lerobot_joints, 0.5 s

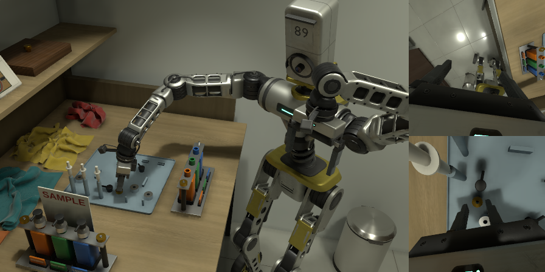R joints 84 49 -104 69 -99 63 59, 563 -389 50, 20 -13 -97, -56 -83 0, 39. L joints 154 44 -123 95 -46 103 -137, 370 235 443, 0 0 -100, 0 -100 0, 110. Torso joints 437. Base. Camera 1058 590 977, -57 -61 -55, -74 67 4
{"right_j1.pos": 84.3, "right_j2.pos": 49.1, "right_j3.pos": -104.4, "right_j4.pos": 68.7, "right_j5.pos": -98.7, "right_j6.pos": 63.5, "right_j7.pos": 58.5, "right_grip.pos": 35, "left_j1.pos": 154.4, "left_j2.pos": 43.5, "left_j3.pos": -122.7, "left_j4.pos": 94.8, "left_j5.pos": -45.9, "left_j6.pos": 103.4, "left_j7.pos": -136.8, "left_grip.pos": 100, "t1.pos": 437.0, "forward.pos": 0.0, "left.pos": 0.0, "turn_left.pos": 0.0}

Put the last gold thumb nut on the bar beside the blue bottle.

{"right_j1.pos": 83.5, "right_j2.pos": 48.3, "right_j3.pos": -104.6, "right_j4.pos": 67.2, "right_j5.pos": -99.1, "right_j6.pos": 62.5, "right_j7.pos": 57.8, "right_grip.pos": 35, "left_j1.pos": 154.4, "left_j2.pos": 43.5, "left_j3.pos": -122.7, "left_j4.pos": 94.8, "left_j5.pos": -45.9, "left_j6.pos": 103.4, "left_j7.pos": -136.8, "left_grip.pos": 100, "t1.pos": 437.0, "forward.pos": 0.0, "left.pos": 0.0, "turn_left.pos": 0.0}
